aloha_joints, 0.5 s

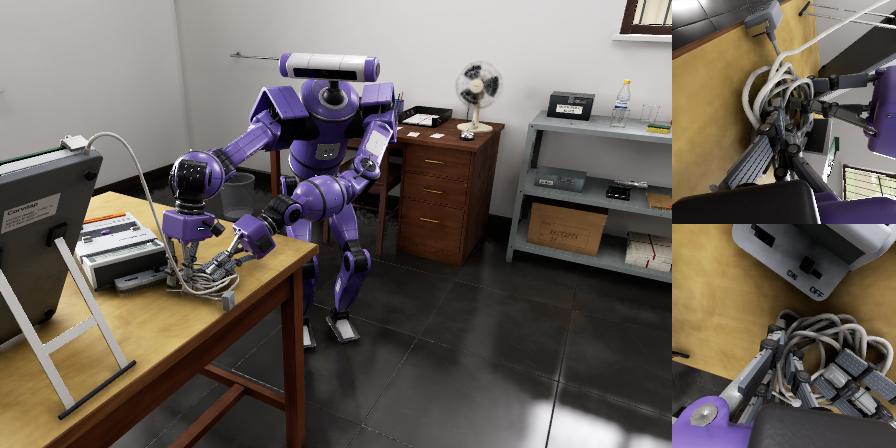R joints 92 64 -15 49 44 -97 132, 765 -535 796, 15 -19 -97, -62 75 -24, 9. L joints 111 -2 -53 39 -117 25 -100, 725 -466 791, 40 -82 -41, 19 -37 91, 0. Torso joints 234. Camera 1815 -474 1376, -88 26 -40, 28 96 1
[1.940, -0.031, -0.929, 0.686, -2.036, 0.438, -1.740, 0.00, 1.609, 1.117, -0.266, 0.857, 0.766, -1.693, 2.304, 0.07, 0.234]

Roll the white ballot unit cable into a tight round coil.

[1.940, -0.031, -0.929, 0.684, -2.033, 0.438, -1.744, 0.00, 1.600, 1.131, -0.285, 0.873, 0.799, -1.689, 2.155, 0.05, 0.234]
